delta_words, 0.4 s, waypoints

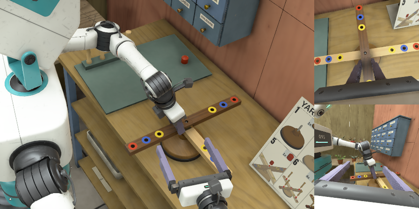R 136 908 702, -30 7 95, 95 7 30, 128. L 142 1082 925, 31 93 20, 54 0 -84, 35. Base. Camera 2002, 5 73 68, 100 -7 0

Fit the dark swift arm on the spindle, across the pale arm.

R up 1 near 1 L down 9 tipaway 0 close 10 B500500500
